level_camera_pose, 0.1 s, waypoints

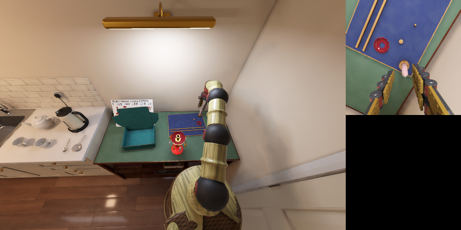R 306 902 826, -6 100 -2, -55 -2 83, 39. Base. Camera 1080, 0 78 62, 100 0 0
R577725457494600498445498583039 B500500500

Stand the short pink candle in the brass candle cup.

R578727459499600500443500582039
